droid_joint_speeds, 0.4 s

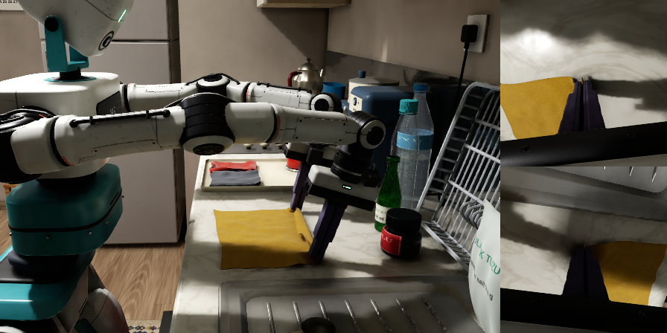R joints 100 6 -124 33 -51 98 111, 565 -161 20, -29 0 -96, -96 0 29, 2. L joints 95 2 -104 35 112 -99 -58, 563 92 20, -24 0 -97, 97 0 -24, 3. Torso joints 333. Base. Camera 389 -973 446, 5 96 -29, 100 -5 0

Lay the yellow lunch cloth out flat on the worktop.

[0.07, 0.07, -0.01, 0.20, -0.02, -0.12, 0.09, 0.87, 0.01, 0.04, 0.01, 0.07, -0.01, 0.04, 0.03, 0.90, 0.000, 0.000, 0.000, 0.000]
